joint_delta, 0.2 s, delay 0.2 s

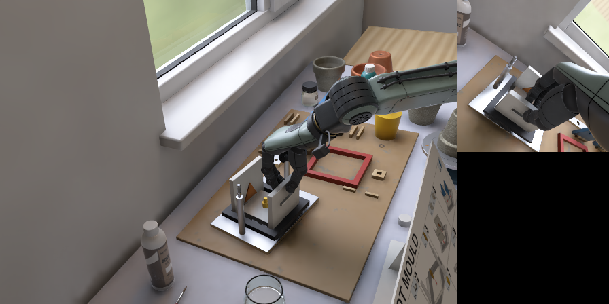R joints -37 11 79 -32 -66 55, 575 266 870, 4 -3 -100, 98 -19 4, 10, tips 20 41 149, 30 70 150, 8 69 150, -13 52 68. Torso joints 811. Camera 320 1020 1478, 38 -75 -55, -91 -41 -7

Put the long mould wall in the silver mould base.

R499497554511456472508t500495500i500506500m500506500r500500501
